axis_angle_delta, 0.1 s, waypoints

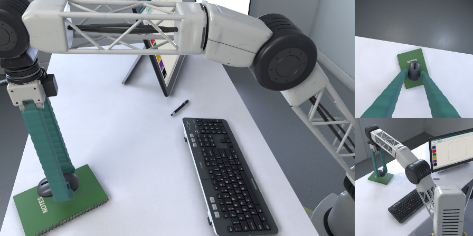R 762 654 76, -1 -1 -100, 73 -68 0, 58. Camera 218 922 700, 45 -64 -62, -82 -57 0

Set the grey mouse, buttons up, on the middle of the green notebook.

position: 0.1 0.7 -0.7; rotation: 0.80 -0.31 0.51 0.9; gripper: 4.8
